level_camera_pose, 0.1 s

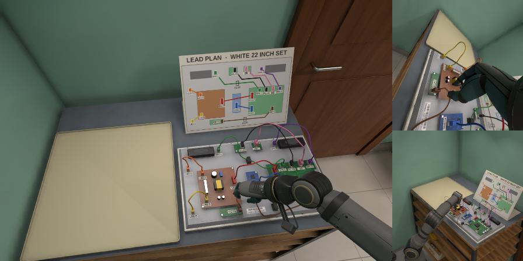R 137 645 230, -1 100 9, -92 -4 38, 9, tips 13 24 105, 13 55 105, 5 36 62. Base. Camera 1601, 0 81 59, 100 0 0
R534661308499600509408496538009t500500500i500500500m500500500 B500500500

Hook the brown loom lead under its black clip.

R539661306500600507418497557009
